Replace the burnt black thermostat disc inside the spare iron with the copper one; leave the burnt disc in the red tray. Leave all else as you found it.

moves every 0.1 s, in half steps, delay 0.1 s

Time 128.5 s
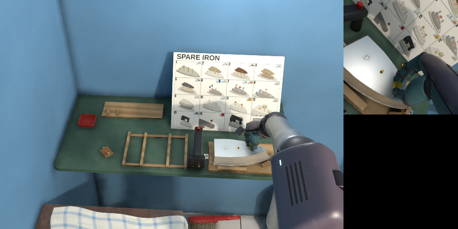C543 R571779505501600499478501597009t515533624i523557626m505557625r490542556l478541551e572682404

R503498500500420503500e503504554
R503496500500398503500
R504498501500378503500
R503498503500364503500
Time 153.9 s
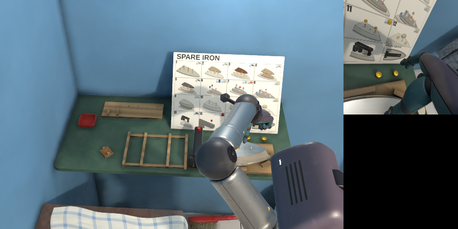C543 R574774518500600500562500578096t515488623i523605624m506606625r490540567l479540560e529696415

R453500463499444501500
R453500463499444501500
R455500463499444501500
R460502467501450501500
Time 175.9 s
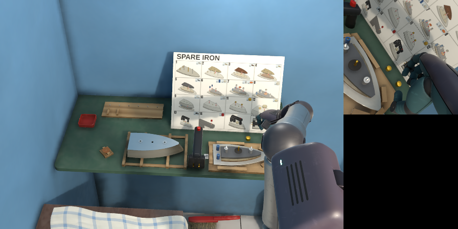C543 R580773513498600504454496589020t517522606i517571608m506543574r490540566l479539559e566684416

R400542467500452500500e485504514
R442546481500470500500
R474534490
hold
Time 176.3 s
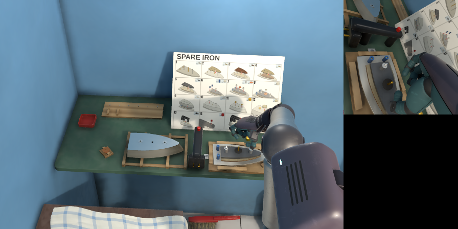C543 R562779507497600503429496570020t517522606i517571608m506543574r490540566l479539559e565684416

hold
hold
hold
R501514499
R500528497501500501500
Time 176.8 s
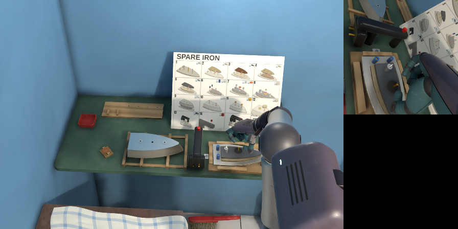C543 R560781507497600503427496569020t517522606i517571608m506543574r490540566l479539559e564684417

R500538497
R500538497
R501528499
hold
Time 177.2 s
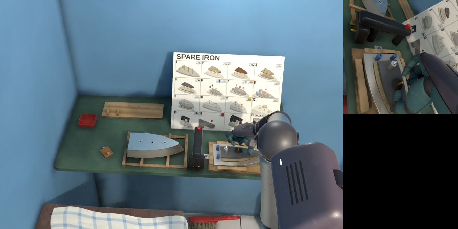C543 R560786507497600503427495569020t517522606i517571608m506543574r490540566l479539559e563685420

hold
R501500499t501505500i501495500
hold
Ri501495500
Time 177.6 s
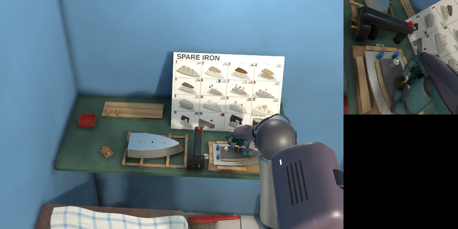C543 R560788507497600503427495569017t517524606i517569608m506543574r490540566l479539559e563685422

Rt500502500i500495500
Rt500501500i500495500
Rt500499500i500499500
Rt500500499i501498498m500500499r500500499l500500499
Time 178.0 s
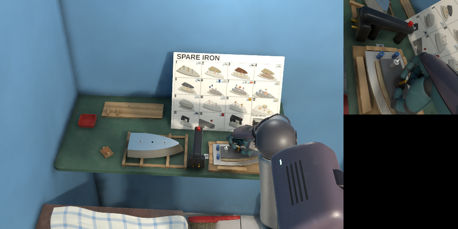C543 R560788507497600503427495569012t517527607i517565608m506543574r490540566l479539559e563685422

Rt500501499m500500497r500500497l500500497
Rt500503499i501496498l501500497
Ri500496499m500500497r500500497
Rm500500497r500500497l501501498
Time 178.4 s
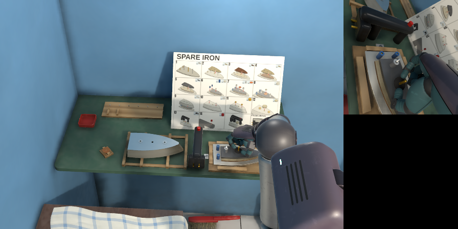C543 R560788507497600503427495569012t517527606i518565607m506543571r490540564l479539557e563685422

Rm500500497
Rm500500497r500501497l500501498
Rm500501498
hold
R501490499
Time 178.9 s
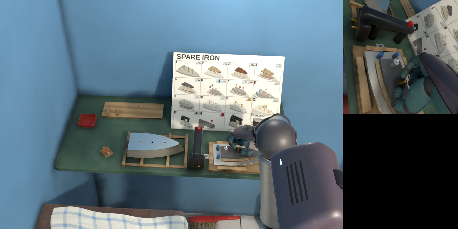C543 R560788507497600503427495569012t518528607i517565608m507544567r490541560l479540554e563685422

R501474499
R500456500
R500442500
R489430503
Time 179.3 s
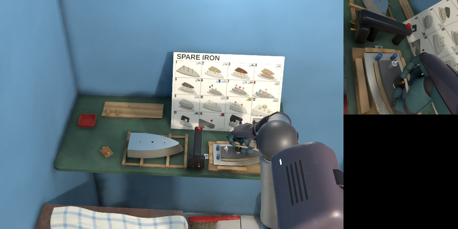C543 R560785507497600503427495569012t518528607i517565608m506544567r490541560l479540554e563685420

R467420510499502501500
R433424521500504503500
R393440533500506503500
R364464542502506504500
